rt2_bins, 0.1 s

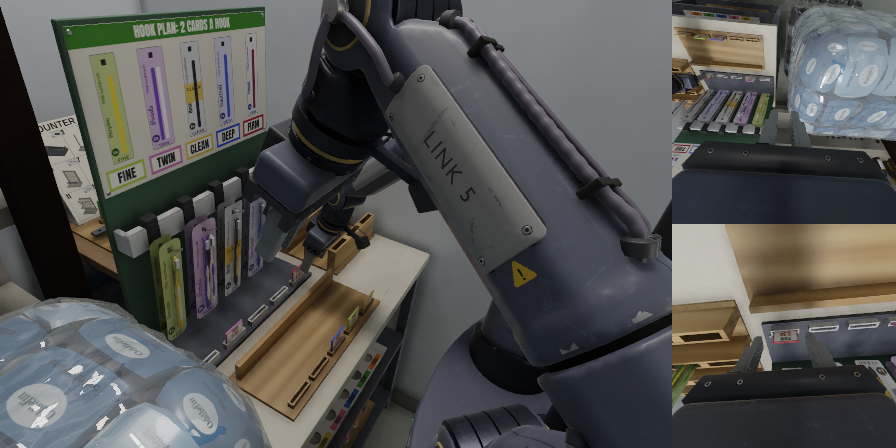R 539 -176 98, 32 0 -95, -1 100 0, 61. L 327 250 485, 40 0 -92, 0 100 0, 17. Base. Camera 124 518 721, 39 -75 -54, -86 -50 8

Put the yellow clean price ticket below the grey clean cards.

0 111 127 130 129 125 129 113 128 128 128 128 128 128 216 128 128 128
